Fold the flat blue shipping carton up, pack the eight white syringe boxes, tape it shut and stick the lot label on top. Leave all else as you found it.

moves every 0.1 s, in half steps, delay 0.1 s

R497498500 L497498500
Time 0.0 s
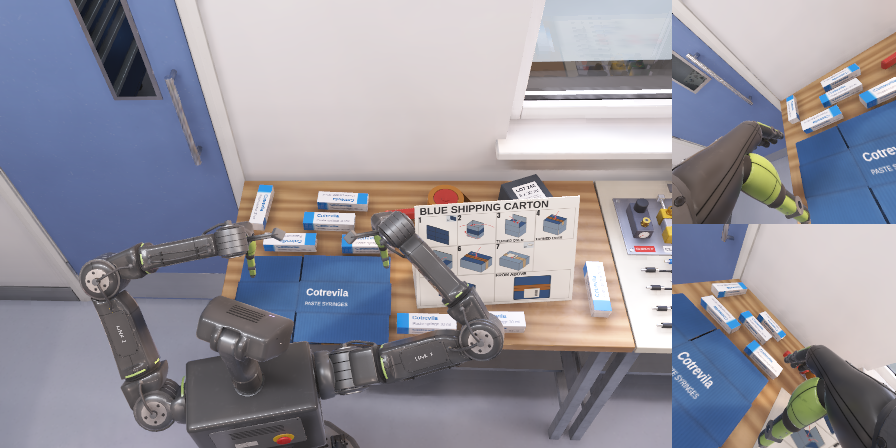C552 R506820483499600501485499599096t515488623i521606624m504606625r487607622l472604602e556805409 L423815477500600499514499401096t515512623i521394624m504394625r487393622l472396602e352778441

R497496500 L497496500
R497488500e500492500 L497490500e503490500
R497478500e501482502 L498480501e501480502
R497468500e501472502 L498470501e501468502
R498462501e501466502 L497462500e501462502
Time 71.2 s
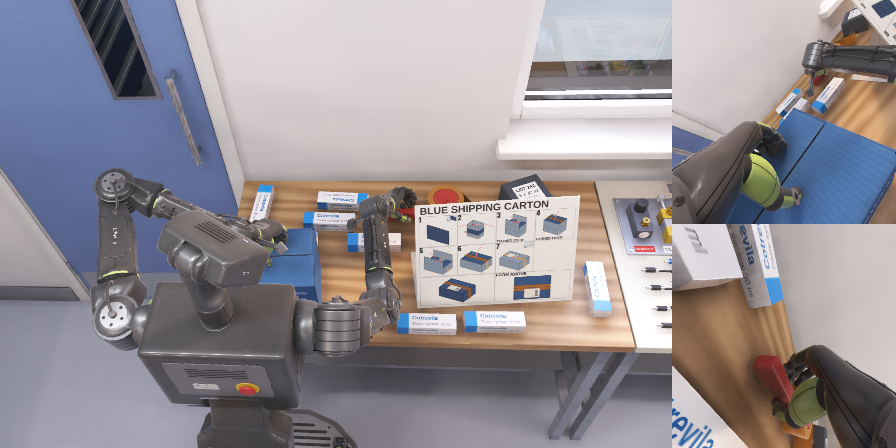C552 R528869547561579503495500600028t516528623i521569625m504571625r487573622l472575609e502835446 L437825485500600500461500408060t515490624i521416625m504416625r488415622l472413609e355760485

Ri500501500
hold
Rt500507500i500493500m500493500r500494500l500494500
Rt500505499i500496499m500498499r500493500l500493500
Rt501519495i500490498m500494498r500493500l500493500
Rt500504500i500495500m500495500r500495500l500495500 Lt499502499
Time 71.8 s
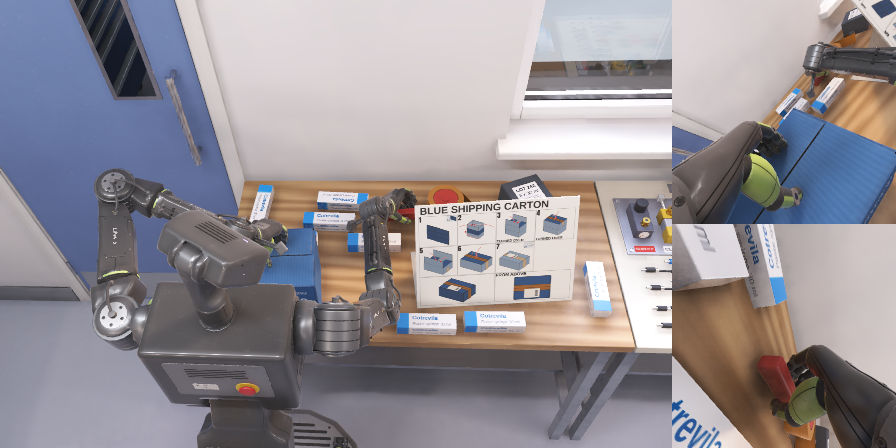C552 R528870547561579503495500600026t515527624i521567625m504569625r488567622l472569609e502835446 L436825485500600500461500408060t515490624i521416625m504416625r488415622l472413609e355760485

Rt500496501i500498501m500496501r500495500l500495500
Rt500498500i499500500m500501500r500499500l500497500
Rt502519494i499493497m500497498r500498499
Rt504537485i499481493m500491496r501495498l501499500
Rt505541479i500477491m500488496r501493498l501498500 Lt499502501m500496501
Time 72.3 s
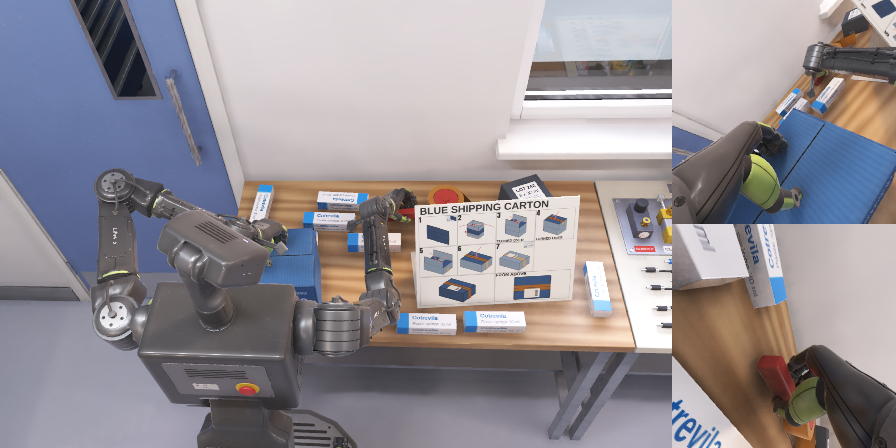C552 R528870547561579503495500600018t516532623i520564625m504565624r487564622l472564609e502835446 L436825485500600500461500408060t515491624i521416625m504416625r488415622l472413609e355760485

Ri500476491m500488496
R499494498i499476490
R497482500501500502500m501488495r500492497
R500464500500500503500t503537480i496477490
R500444500501500504500t503535482i496478491m500489495r500493498
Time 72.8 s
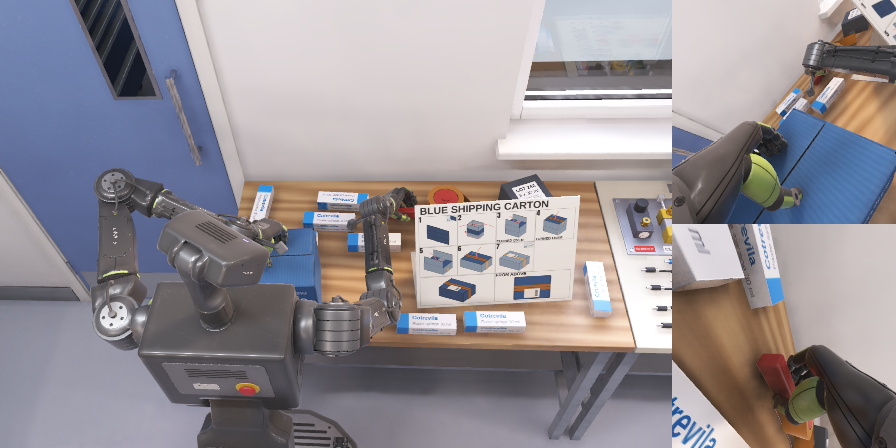C552 R528869547561579503495500600016t517533623i524564625m504564625r488564622l473562609e502835446 L437825485500600500461500408060t515491624i521416625m504416625r488415622l472413609e355760485

R500432500500500507500t502532485i497479492m500490496
R502424499500500507500t502531486i499480493
R503420500500500507500t502530486
R504416499500502510500t502529487
R504414499500502513500t502528488i501480493m500491496
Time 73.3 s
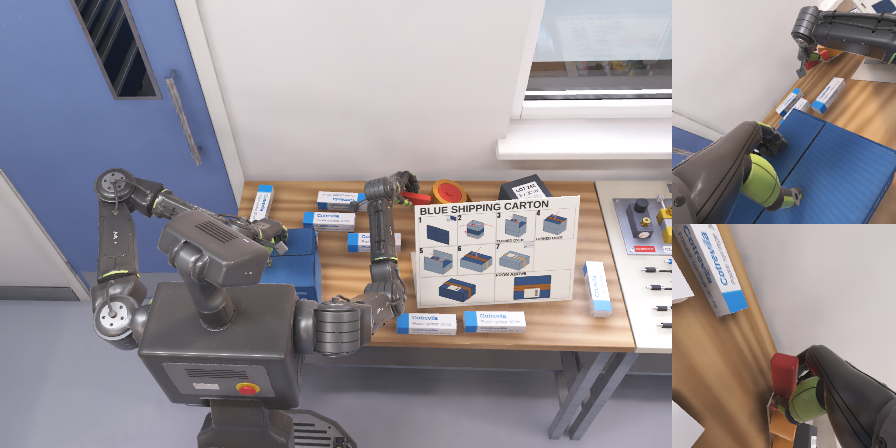C552 R529850547554584503494500600016t516534623i519565625m504564625r487563622l473562609e505831449 L437825485500600500461500408060t515491624i521416625m504416625r488415622l472413609e355760485

R507412500501500517500
R510414500500500523500t501527488i500481493
R514416499499500528500
R516424498499500531500t500527488
R517432499497502530500t501528488
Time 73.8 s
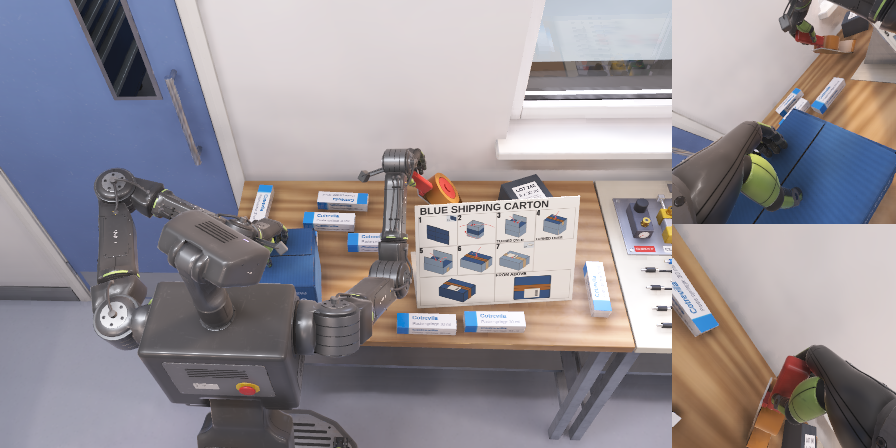C552 R532828547534594502494500600016t517533623i520564625m504564625r487561621l473562609e509821457 L437825485500600500461500408060t515491624i521416625m504416625r488415622l472413609e355760485

R516436501498502527500t501529487i500480493m501490496
R507426500501500517500
R502418499502500506500
R499442498m500488495r500500501 Lt499501500m499496500
R498476497t501527488i498481493m500488494r500501501
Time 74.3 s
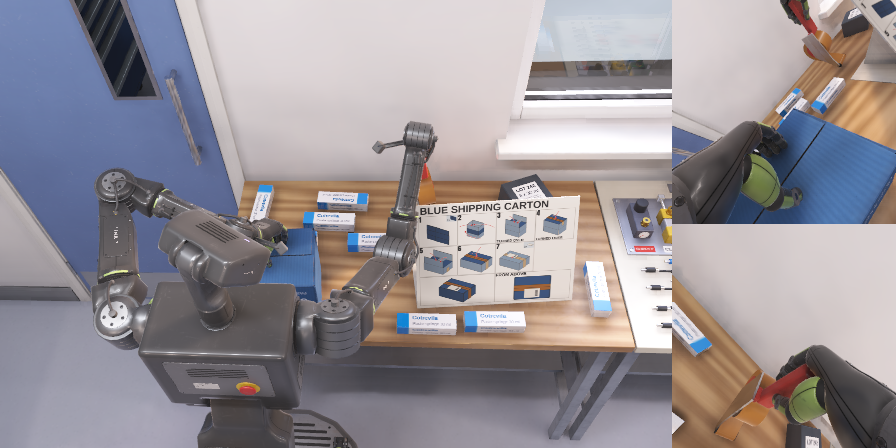C552 R534810548517599501494500600016t516533623i522564625m505565626r488558620l473562609e512807464 L437825485500600500461500408060t515491624i521416625m504416625r488415622l472413609e355760485

hold
Rt502526489i498482493r500499500
Lm500499501
Lm501500501
Rt502527488i499481493r500501500
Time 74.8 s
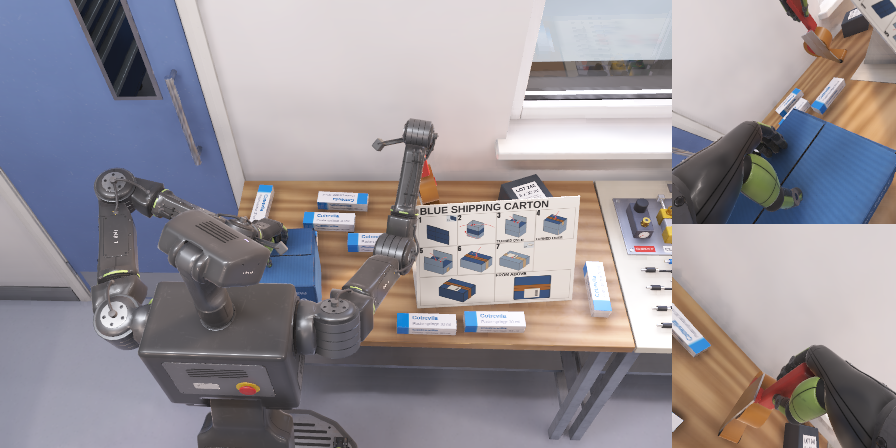C552 R534809548517598501494500600016t515533623i521564625m505565626r488558621l473562609e512805465 L437825485500600500461500408062t515491624i521416625m503413625r488415622l472413609e355760485

Lm501501501
hold
R496494498t503528488r500499500 Lm500501500
Lt499500500m500501500
Lt499499500m500502500
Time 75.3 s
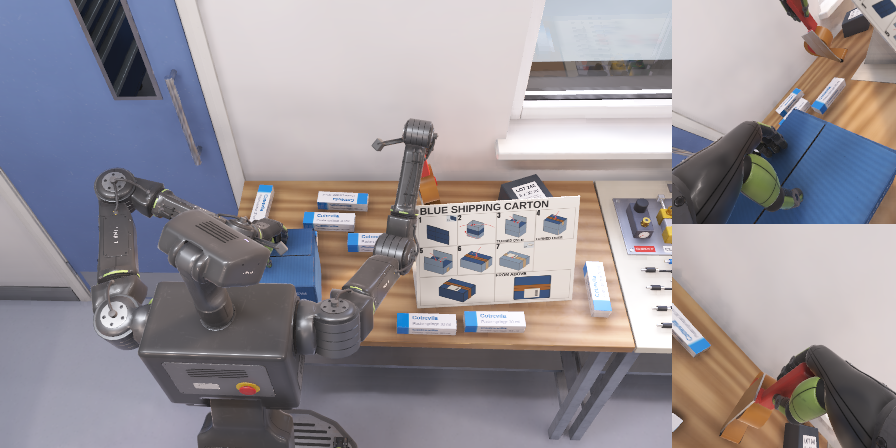C552 R534810548517598501494500600016t515533623i520564625m505565626r487558621l473562609e512805465 L437825485500600500461500408062t515492624i521416625m504414625r488415622l472413609e355760485

Rm500488494r500502501e508496497
Re529490488
Re543486480
Re547480479 Lt499498499m501503500
R498494497e545476480
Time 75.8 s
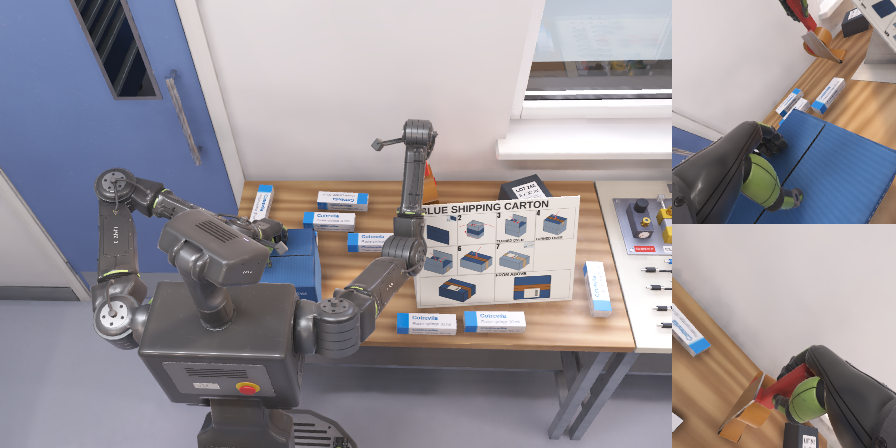C552 R534809548518598501494500600016t515533623i520564625m504565626r487558621l473562609e518804462 L437825485500600500461500408062t515492624i521416625m504414625r488415622l472413609e355760485

Re543474480
Re538472481 Lt499497500i499500500
Re537468482 Lt499496500m500503500
R498494497e535464483
Re531464484 Lt499496501
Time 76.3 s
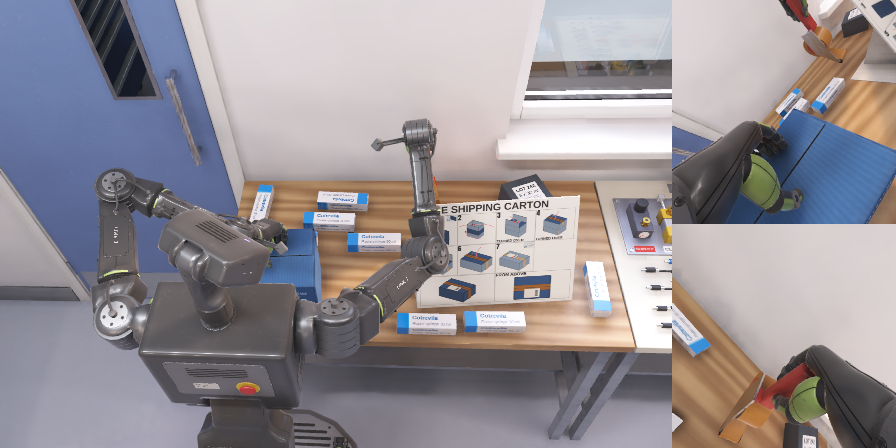C552 R534809548518598501494500600016t515533623i520564625m504565625r487558622l473562609e529797457 L437825485500600500461500408062t515492624i521416625m504415625r488415622l472413609e355760485

Re526462488 Lt499495501m500504500
Re523462487
Re522458489
R498494497e519460488
Re516458491 Li501500500
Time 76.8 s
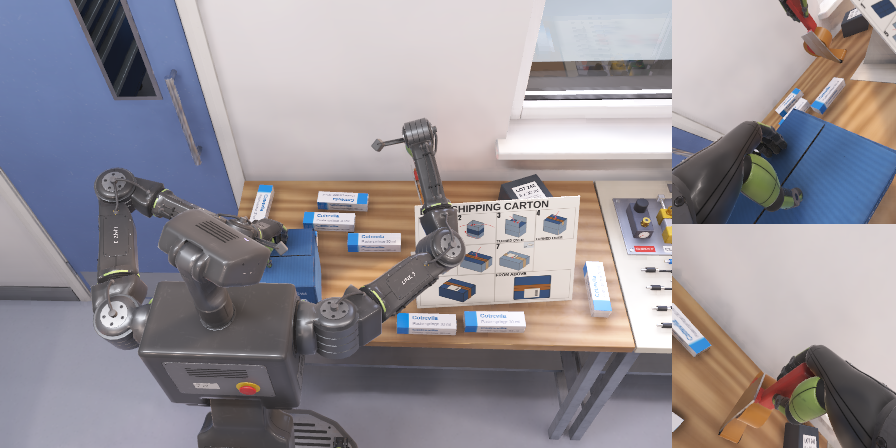C552 R534809548518598501494500600016t515533623i520564625m504565625r487558622l473562609e537787452 L437825485500600500461500408061t515491625i521416625m504416625r488415622l472413609e355760485

R498494497500500500500e511460494 Lt499495500
R499494498e508462494
Re506462495 Lm500503501
Re504460495 Le501506502
Re502458496
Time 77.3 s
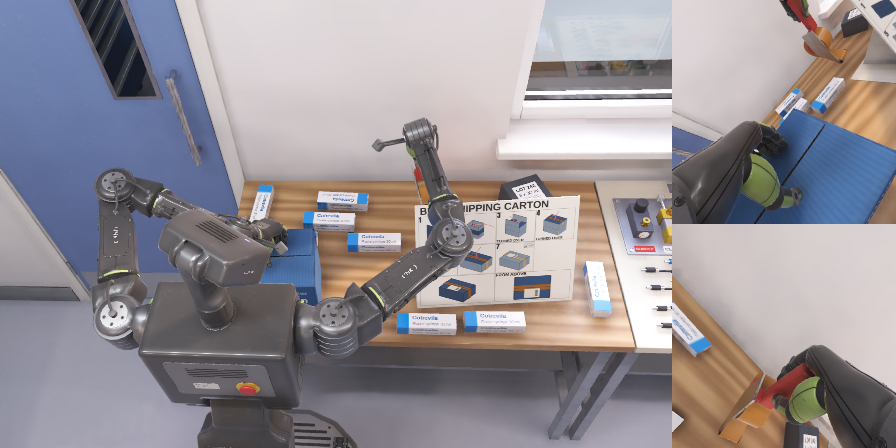C552 R534809548517598501494500600016t515533623i520564625m504565625r487558622l473562609e541776449 L437825485500600500461500408059t514490625i521416625m504416625r488415622l472413609e355760485

Rm501487493r500502501e501462494
R498494497 Lt500497500m500502500
Re499490498
hold
Rt503529487i500480492
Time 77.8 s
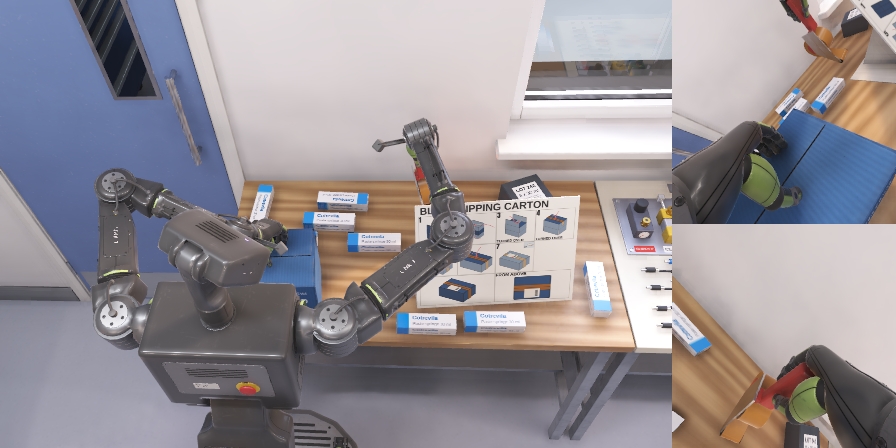C552 R534810548517598501494500600016t515533623i520564625m505565625r487559622l473562609e541768448 L437825485500600500460500408059t514490625i521416625m504416626r488415622l472413609e355760485

Lt500498500
hold
R503494500496488495500t503530486i499480492m500486493
R510494503492474493500 Lm499501499
R512494503490468493500
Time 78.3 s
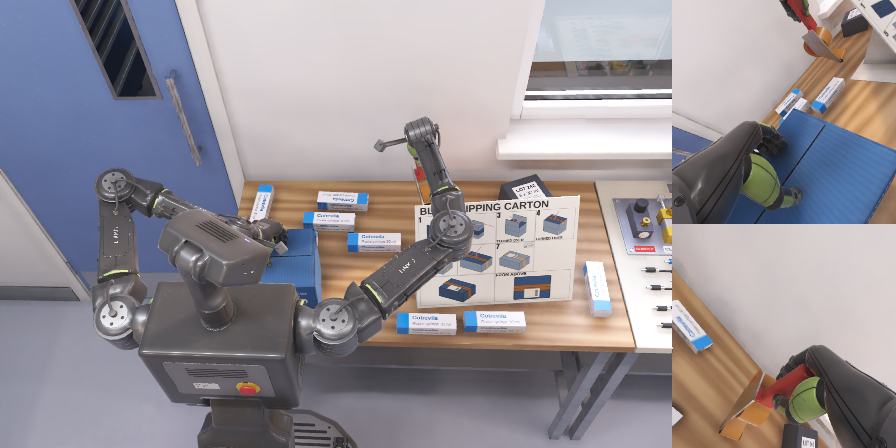C552 R535810548519598500488502599016t515533623i522563625m505565625r487560622l473562609e541768449 L437825485500600500460500408059t514490625i521416625m504416626r488415622l472413609e355760485

R512494503488468491500r500498499 Lt501499500
R510494500488468491500
R505494496488468491500 Li499500500
R503494490490468490500 Lm500500501
R500496487489468488500 Lm501500501
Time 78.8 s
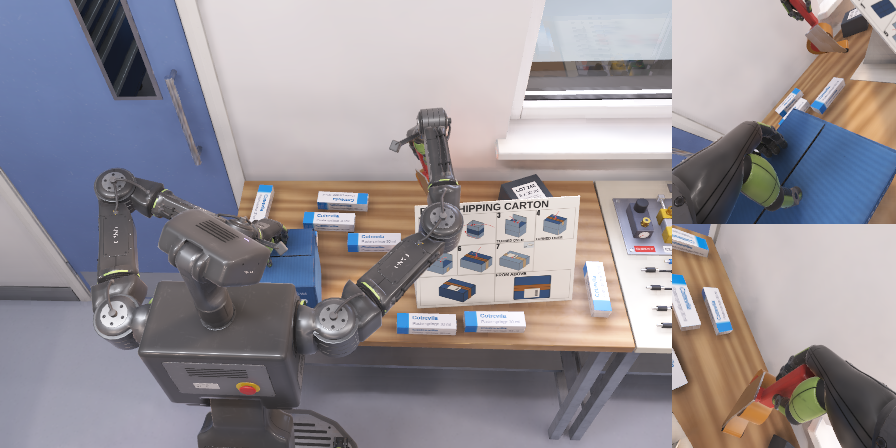C552 R538810548527596496459515590016t515533623i522563625m505565625r487559622l473562609e536768454 L437825485500600500460500408059t515490624i521416625m503417625r488415622l472413609e355760485

R498496484487468490500t504530487m500487494r501498499 Lm501499501
R495496481488468491500 Lt501500500
R494496479488468491500
R494496479488470491500t504529487i498482493
R494496479488470491500 Lm500498501
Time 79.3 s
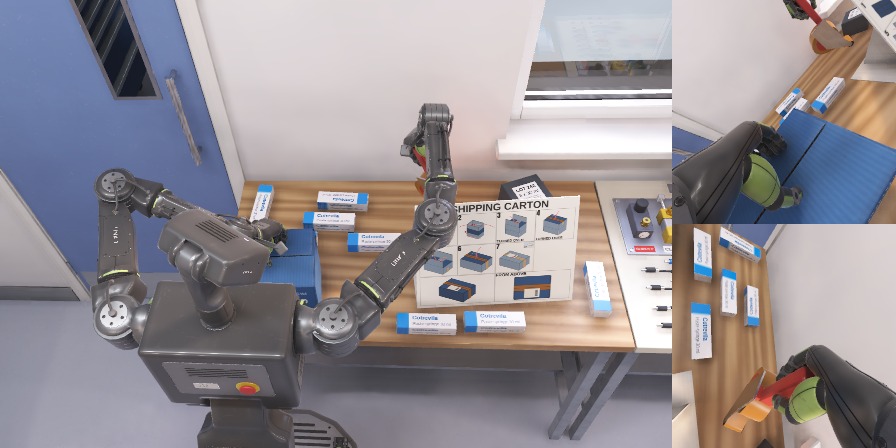C552 R539810544536593495436529572016t516532624i522563625m505565625r488558621l473562609e533768457 L436825485500600500461500408059t515490624i521415625m504417625r488415622l472413609e355760485

R493496478488468491500
R493496478488468491500
R494496479488468491500
R494498479488468491500e489490508 Lt500501499m500497501
R494498479488468491500
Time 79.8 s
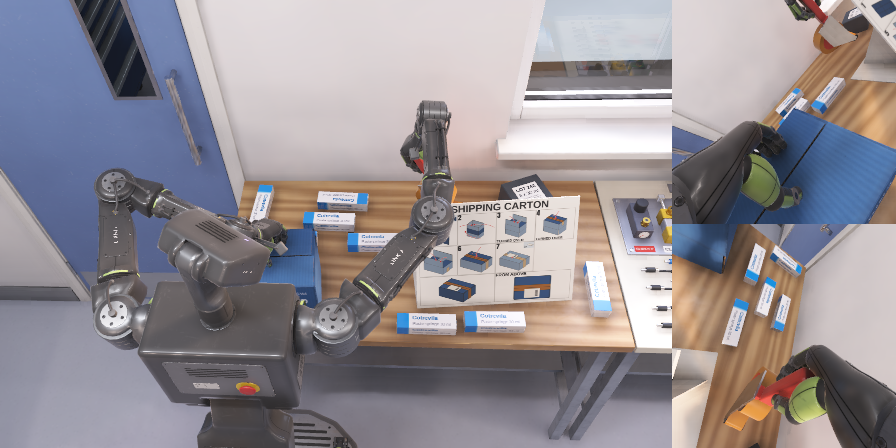C552 R538810539544590497421540546016t516532624i522563625m505564625r488557621l473562609e532767459 L436825485500600500461500408059t515490624i521415625m504417625r488415622l472413609e355760485

R494496479488470491500 Lt500501500
R493498478487470490500
R493496478487468490500 Lm500496501
R494496479488468491500
R494496479488468491500
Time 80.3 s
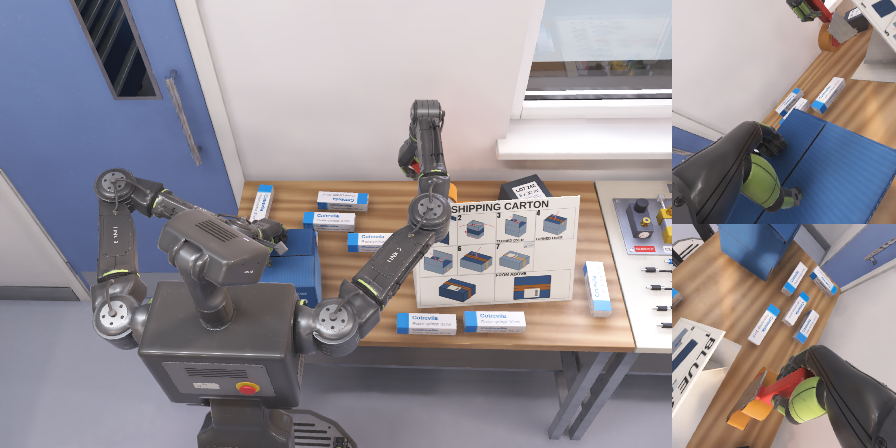C552 R538811534552586502415551515016t516532624i522563625m505564624r488557621l473562609e531766459 L436825485500600500461500408059t515490624i521415625m504417625r488415622l472413609e355760485

R495498476488470491500
R493498478488468491500r500501501 Lt500502500
R494500479490470490500 Lm500495501
R484518482495482486500
R472540489501494482500r499502501 Lt500502501
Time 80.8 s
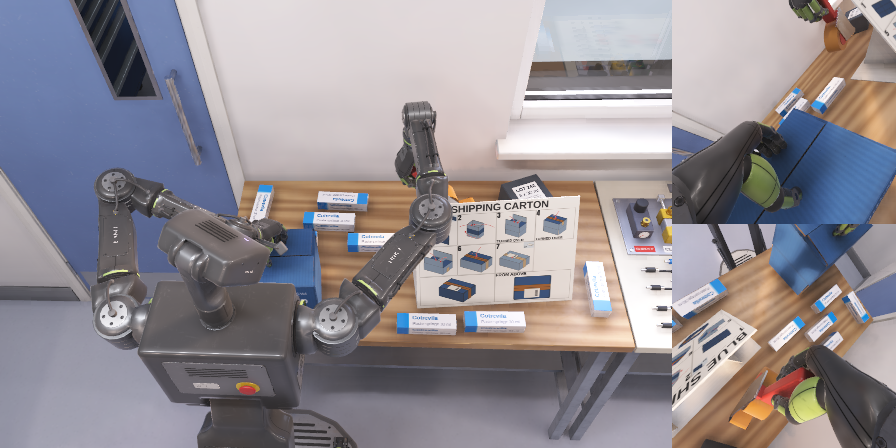C552 R537812529557582509419558486016t516532624i521563625m505564624r488557621l473562609e531766459 L436825485500600500461500408059t515490624i521415625m504416625r488415622l472413609e355760485

R466554491503498478500e505516496
R464552492504500479500e500510500
R464552492504500479500
R466550491504500479500
R474542492503500485500 Lt500503500
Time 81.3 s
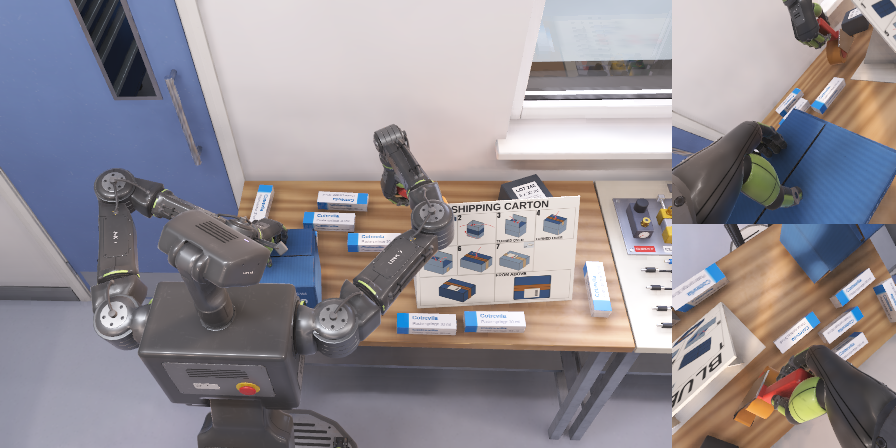C552 R529827528571569512432572487016t516532624i521563625m505564624r487559622l473562609e533770458 L436825485500600500461500408060t515490625i521415625m504415625r488415622l472413609e355760485

R484532495503500490500t504531486m500489496
R490524497 Lt500503499
R495520496
R498510497
hold
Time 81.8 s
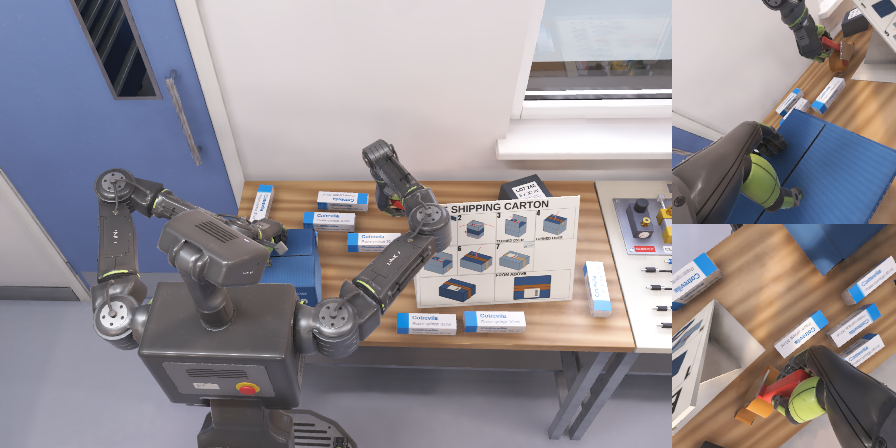C552 R526836527575565512436576487016t516532624i521562624m505564624r487559622l473562609e532774459 L436825485500600500461500408060t515491624i521415625m504415625r488415622l472413609e355760485

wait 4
R499496498 Lm499497501
Lt500502501
hold
hold
hold
R499498498t501518494i499491497m500494498
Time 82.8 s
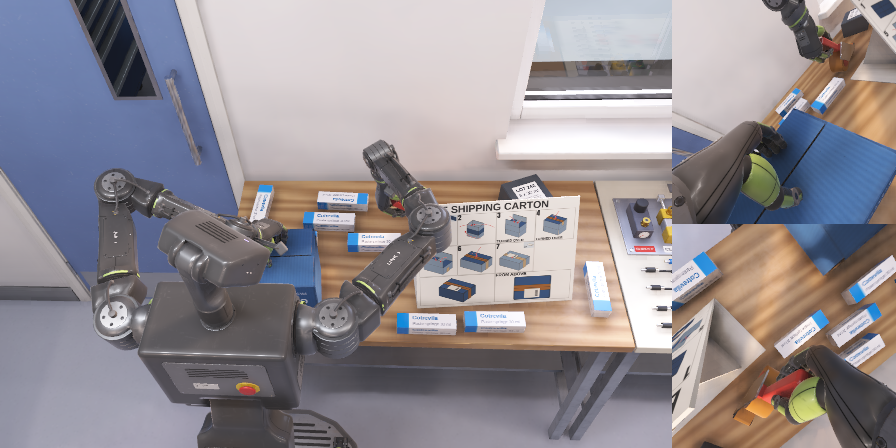C552 R527836527575565512436576487016t516532624i521562624m505563624r487559622l473562609e532775459 L437825485500600500460500408060t515491625i521415625m504415625r488415622l472413609e355760485

Rt500502500i500499500m500499500
Rt500498500i500502500m500502500r500502500l500502500 Lm500498500
Rt501497499i500504500m500504500r500505500l500505500
Rt501490499i500510500m500510500r500515500l500513500 Lt501502499
Rt500485500i500515501m500515501r501513500l499516500
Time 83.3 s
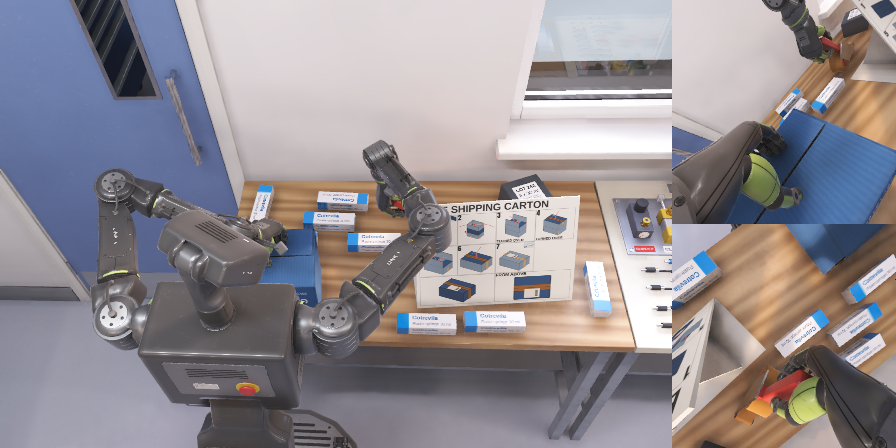C552 R527836527575565512436576488023t516528624i521566624m505567624r487562622l473565609e532775459 L437825485500600500461500408061t515491625i521415625m504415625r488415622l472413609e355760485

Rt499489500i500510501m500509501r500511500l500512500
Rt499495500r500507500 Li501500500m500498501
hold
hold
hold
Lt501501501
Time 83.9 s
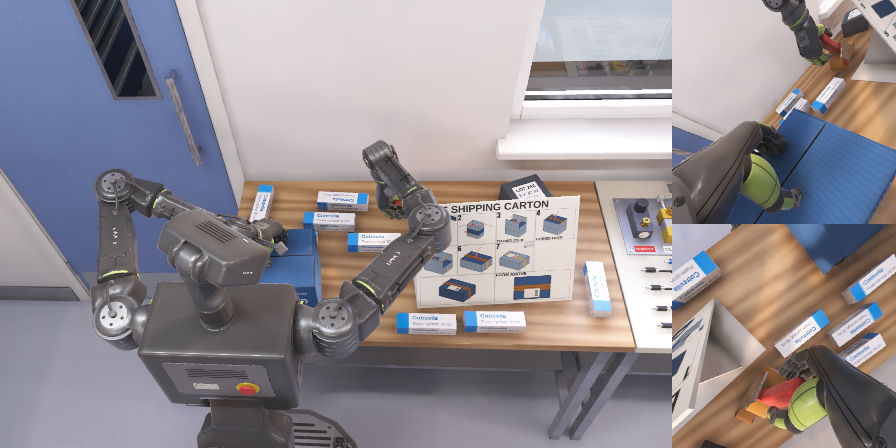C552 R527836527575565513436576488047t515516624i521577626m505578625r487578622l473579609e532775459 L436825485500600500461500408061t515491624i521415625m504415625r488415622l472413609e355760485

R492490499499502498500 Lm500499501
R478474501496506498500
R473466501499502498500
R479476496508490497500 Lt501500500
R493490490519478495500
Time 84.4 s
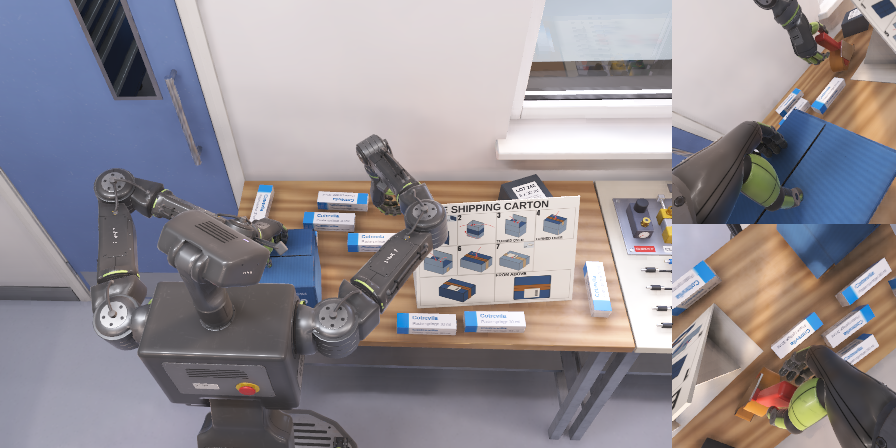C552 R523831527576564512437577488047t515516624i521577626m505578625r487578622l473579609e530773461 L436825485500600500460500408061t515492625i522415625m504416625r488415622l472413609e355760485

R499496488526470495500
R500498490523472497500
R498498494512484499500
hold
hold
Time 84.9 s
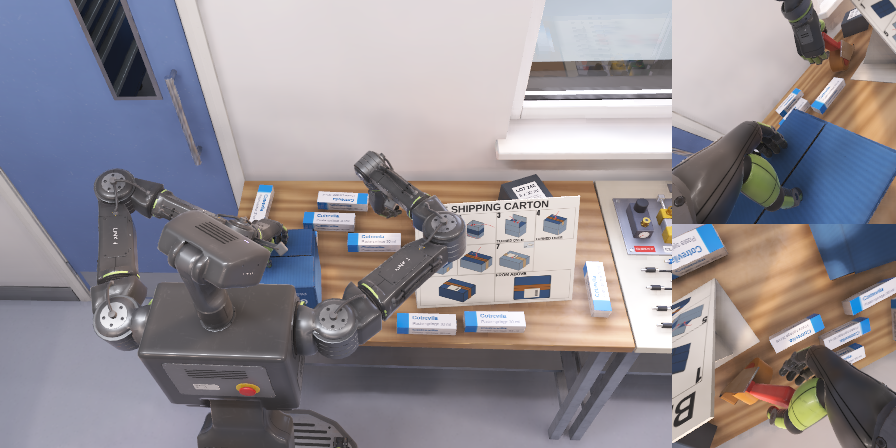C552 R523830526573558537442581489047t515516624i521577626m505578625r487578622l473579609e539773452 L437825485500600500461500408061t515491625i522415625m504415625r488415622l472413609e355760485

Lt500499500
R506502501500496500500t500505500i500495500m499495500r500495500l500495500 Lt500499500
R516506505500486500500
R525512506500482500500t500505500m500496500
R525516506500488500500t500509499i500495499l500499500e505502494
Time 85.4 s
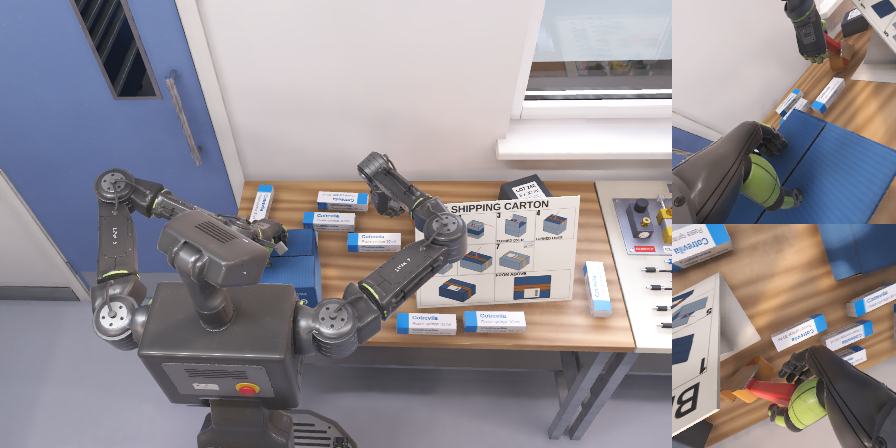C552 R525832528570558542443581485039t516520624i521573626m504573625r487574622l473575609e539773451 L436825485500600500461500408061t515491624i522415625m504416625r488415622l472413609e355760485

R522518506500494500500t499501500i500499500
R516516505500496500500t500507499i500496499m500497499
R515520503t500497501i500502500m499500500 Lt500498500
R515520503t500496501m500501500
R512514503t500495501m500501501
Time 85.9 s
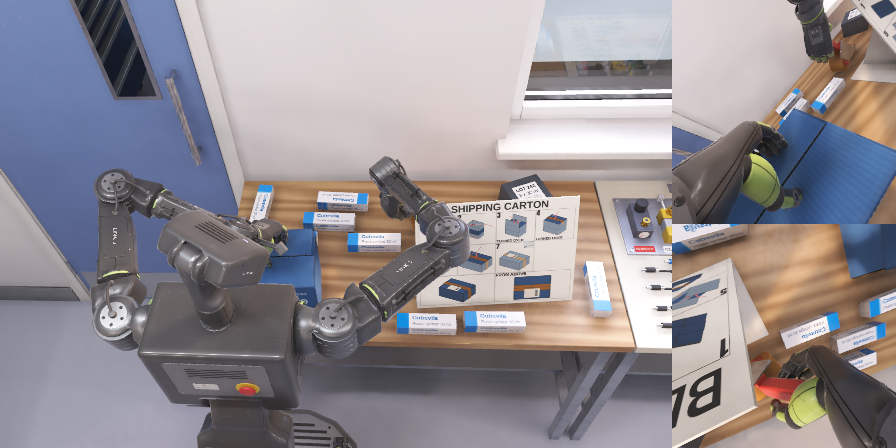C552 R531837530568558545444581482032t515524624i521570625m504571625r487573622l473575609e541775450 L437825485500600500461500408061t515491624i522415625m504416625r488415622l472413609e355760485

Rt500498500
hold
hold
R500500500i500497501m500495500r500494500l500496500
Ri500489500m500489500r500488500l500489500
Rt500501500i500494500m500495500r500495499l500494500
